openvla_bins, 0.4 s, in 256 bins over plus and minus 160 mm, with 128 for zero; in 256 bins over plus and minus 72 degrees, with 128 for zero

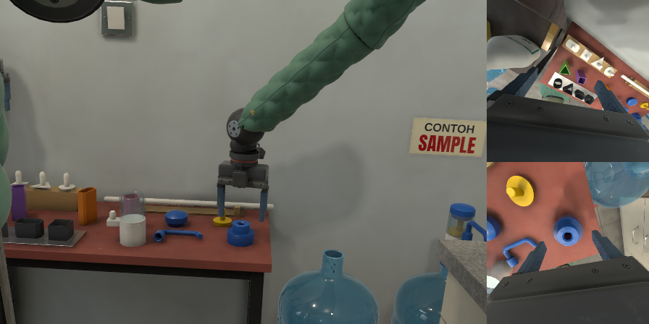R -4 122 1103, -5 97 24, 98 10 -20, 88. L -670 -144 1187, -5 97 24, 95 -3 31, 110. Camera 1238, 5 -97 -24

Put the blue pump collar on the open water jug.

127 163 138 128 128 128 204 128 128 128 128 128 128 255
